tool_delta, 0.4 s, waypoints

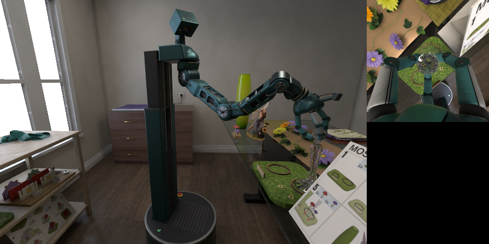R 497 210 615, 30 92 -27, -95 25 -21, 32, tips 0 -25 152, 22 13 152, -19 11 152. Base. Camera 458, -1 24 97, 100 2 0

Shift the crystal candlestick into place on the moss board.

R498503504499500500486t500515494i479487489m520489489 B500500500
